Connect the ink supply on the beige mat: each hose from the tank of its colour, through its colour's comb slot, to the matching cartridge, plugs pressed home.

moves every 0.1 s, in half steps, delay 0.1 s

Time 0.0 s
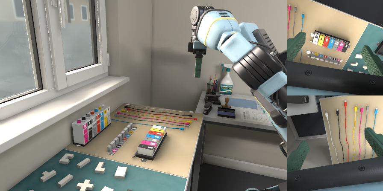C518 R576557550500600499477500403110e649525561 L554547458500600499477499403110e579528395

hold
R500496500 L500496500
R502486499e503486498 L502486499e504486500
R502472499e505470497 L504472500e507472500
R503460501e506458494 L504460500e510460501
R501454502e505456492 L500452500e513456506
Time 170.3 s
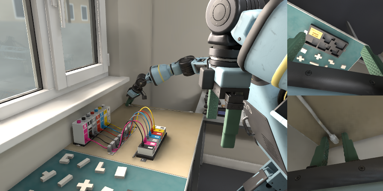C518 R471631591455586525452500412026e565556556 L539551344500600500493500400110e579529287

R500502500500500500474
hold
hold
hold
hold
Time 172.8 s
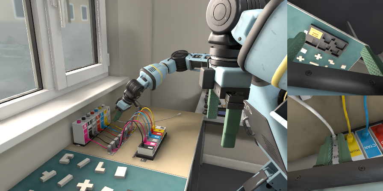C518 R460624508448586504470486405012e550547542 L539551344500600500493500400110e579529287

hold
R500502500
hold
R500500500
hold
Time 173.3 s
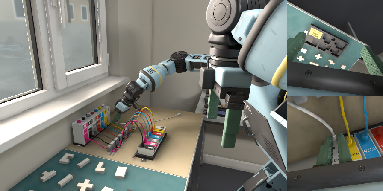C518 R459625508448585504470486405012e550548542 L539551344500600500493500400110e579529287

hold
hold
R496500511
R491502519
R484502518
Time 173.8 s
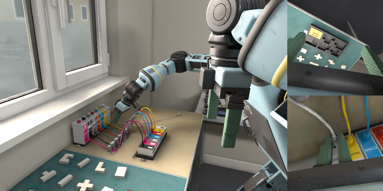C518 R458625511448585504470486405012e550548542 L539551344500600500493500400110e579529287

R481500511
R483498505
R486498504
hold
hold
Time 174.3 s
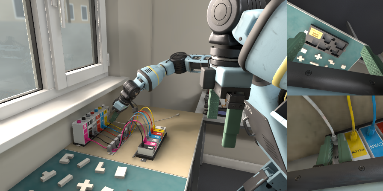C518 R456625512449586504470487406012e549549541 L539551344500600500493500400110e579529287

hold
R488498503
R485498505
R481498506
R479498507500500504500
R483498505
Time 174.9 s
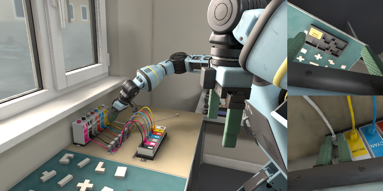C518 R454625513449586504470487406012e548549540 L539551344500600500493500400110e579529287

R485496505
hold
hold
R488496503
R492496501
R497496499
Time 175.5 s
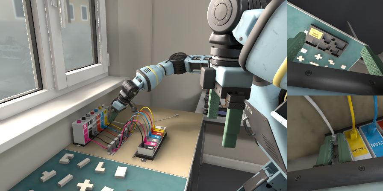C518 R454625513449586504470486406012e548550540 L539551344500600500493500400110e579529287

R501496497502500504510
hold
hold
hold
R503496501
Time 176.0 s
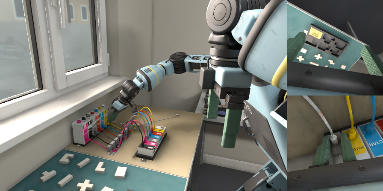C518 R454624512448585504470486405022e548549540 L539551344500600500493500400110e579529287

R507474501
R517448504500502500500
R548438516501512502500
R583444530503528501504e552454554
R601460537503548501500
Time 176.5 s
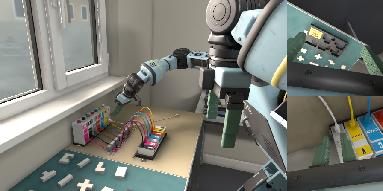C518 R462614515448585508464487408022e553544546 L539551344500600500493500400110e579529287

R604474540504564500500
R602488539506572498500
R596492537506576498500
R592496537507578497500
R589500536507578495500e497496497
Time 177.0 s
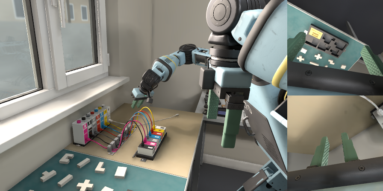C518 R490608525464585539417490445026e563538554 L539551344500600500493500400110e579529287

R586502533505576496500e497500497
R586502533505576496500e500504500
R587504534504578494500
R587508534504578494500
R589512535503576492500
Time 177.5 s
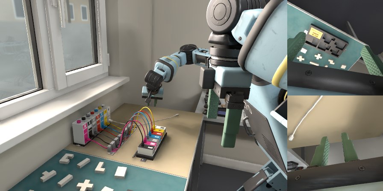C518 R513609534502584555401494513026e564539555 L539551344500600500493500400110e579529287

R593512538501576493500
R600518540501574493500
R603524541499570494500e559514536
R599534538500556496500
R587542534499540498500
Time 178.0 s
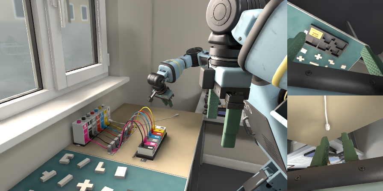C518 R542615545543582538434499576026e579544565 L539551344500600500493500400110e579529287

R560544522499522498500
R529540511
R510524502
hold
R500500500
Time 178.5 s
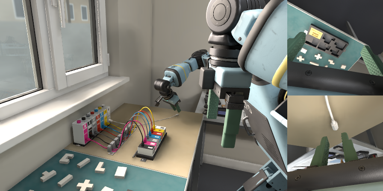C518 R550624548547582533442500582026e585548568 L539551344500600500493500400110e579529287

hold
R498504501500500500495
R496528502
R495550504
R497542503
R499520503
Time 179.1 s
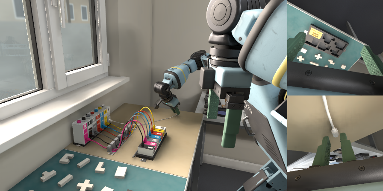C518 R550629549547582533442500582021e583549567 L539551344500600500493500400110e579529287

R500506500
hold
hold
R502502499500500500479
hold
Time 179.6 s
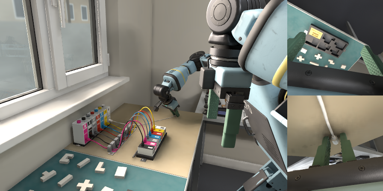C518 R550632549547582533442500582014e582550566 L539551344500600500493500400110e579529287

hold
hold
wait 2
R491474499
R483442490
R478420468e490470498
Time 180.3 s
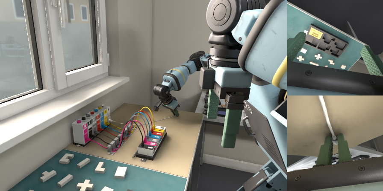C518 R549628549547582533442500582012e583549567 L539551344500600500493500400110e579529287

R480416443e470468487
R484426422
R486440408
R490450400499498498500e438466463
R491458397e432450453
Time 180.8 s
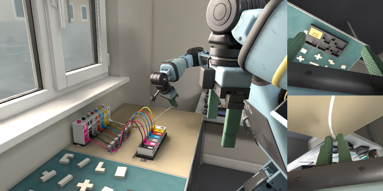C518 R544608529547582533442500581012e571541561 L539551344500600500493500400110e579529287

R487466394500500500500e426452440
R484474392e425466432
R478486389499502503500
R475496391494506507500
R476502414485518522500
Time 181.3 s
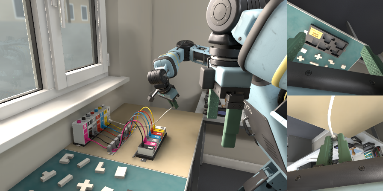C518 R539601500546583533442499581012e552533543 L539551344500600500493500400110e579529287

R476506439477532538500
R474508461475538548500
R471508473476540552500
R469508483481540556500
R466508493485540557500
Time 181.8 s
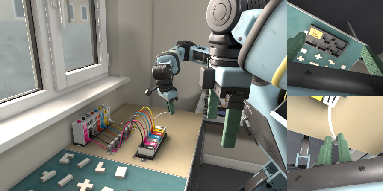C518 R532602486516598506470499595012e560533551 L539551344500600500493500400110e579529287

R466510502491540556500
R467510505496540556500
R467510510499540557500
R468510512502540556500
R466510512507540556500
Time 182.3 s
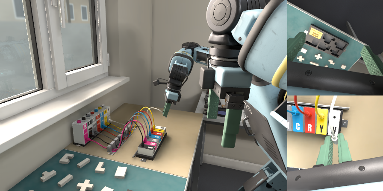C518 R524605487470595503505498600012e566536557 L539551344500600500493500400110e579529287

R465512511511538556500
R472518510514538553500e438528446
R477522508516536547500e429530432
R485524505517528539500
R494522502512520528500
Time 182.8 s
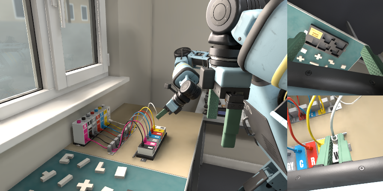C518 R516609490435570530540499592012e553544546 L539551344500600500493500400110e579529287

R498514501506512515500
hold
hold
hold
hold
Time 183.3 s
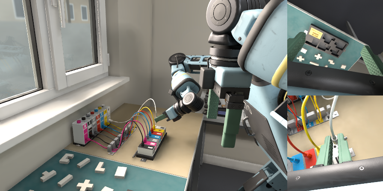C518 R516612490430559540549499587012e548550539 L539551344500600500493500400110e579529287

hold
R498508494501500502500
R497516488500500504500
R498520490
R498520496
R499518498
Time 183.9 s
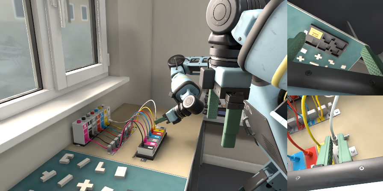C518 R515615488429558540549500587012e546553537 L539551344500600500493500400110e579529287

R502514499
hold
hold
hold
R500512500
R500514500
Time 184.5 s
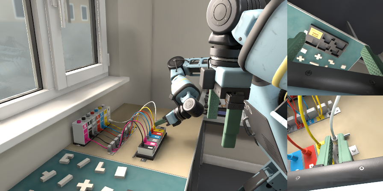C518 R515617488428557540549501587012e546555536 L539551344500600500493500400110e579529287

R500518500
R500522500
R500520500
hold
hold
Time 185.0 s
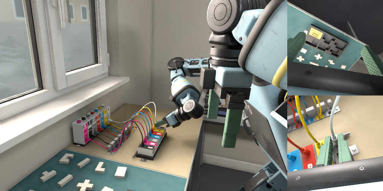C518 R515619488428556541549500587012e546556536 L539551344500600500493500400110e579529287

R502510499
R502506499e500494500
R502502499e499488503
R502498499498500496510
R502498499499500498508
hold
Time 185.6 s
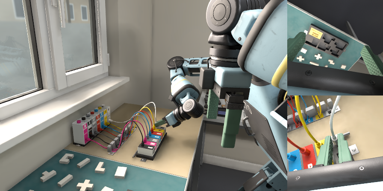C518 R515619488429557540549500587012e546555536 L539551344500600500493500400110e579529287

R500498500
R502496499
R512478493e493482494
R522456486499498498500e488458488
R517430488494496487500e504432509
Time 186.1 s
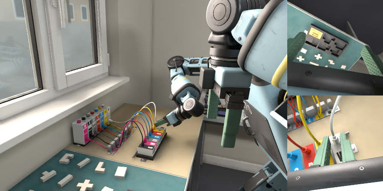C518 R517615487429558540549500587020e545550535 L539551344500600500493500400110e579529287

R500412500489496474510e532420545
R475414513482494462500e561416572
R455424522478492453500e573432578
R438438529475490448500e566456561 Le500500500
R427454534474490446500e544474536
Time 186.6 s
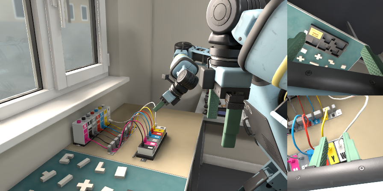C518 R513595488445579528545499590030e556533547 L539551344500600500493500400110e579529287

R424476535478490449500
R425492532480490454500
R425510532483490460500
R425526532485492465500
R438532527492494475500
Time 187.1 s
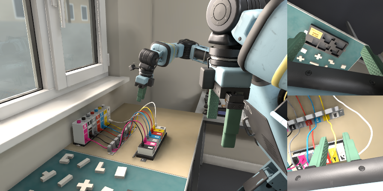C518 R491590499488599505535500594030e555533546 L539551344500600500493500400110e579529287

R455530517
R476520510
R492508506500500500500
hold
hold
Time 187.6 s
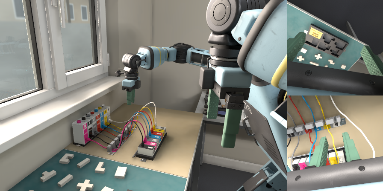C518 R482595502496600501533500594030e551536542 L539551344500600500493500400110e579529287

R507510510500484500500
R513520520501466497500
R519528529500454496500
R521532533500446496500
R522536536498442496500e522512525
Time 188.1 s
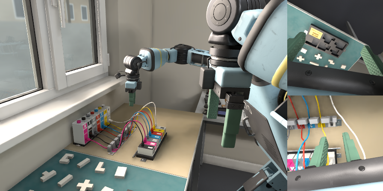C518 R485600507497600501507499600030e554539547 L539551344500600500493500400110e579529287

R521538534498444496500
R518546527500456496500
R512556519500472496500
R506552508499486498500
R501540502500496500470
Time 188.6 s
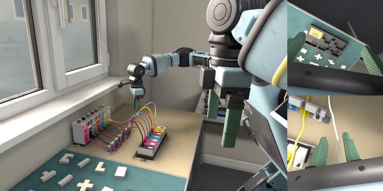C518 R490612514500600500467500595030e557544550 L539551344500600500493500400110e579529287

R500522500
hold
R500500500
R498500496500502500500
R497502482499520494500
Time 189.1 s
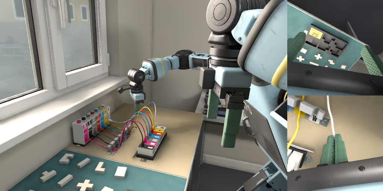C518 R490616514500600500467500594003e557546550 L539551344500600500493500400110e579529287

R495504463502538488500
R494504455503546486500
R494504455502546484500
R494504455502548484500
R495504459502544488500e470498461
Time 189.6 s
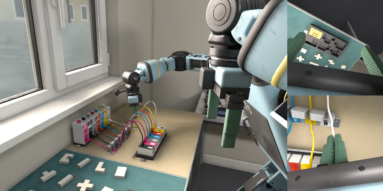C518 R488617504512599499503501600003e548547539 L539551344500600500493500400110e579529287

R497502473501526493500e483496477
hold
R500500500500502500500
hold
hold
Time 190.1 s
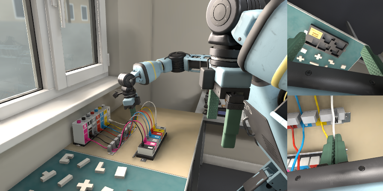C518 R488618499517599497520500598003e546547536 L539551344500600500493500400110e579529287

R502512506499520494500
R504522509497538488500
R503534507497530493500
R501540502499512498500
R504544498
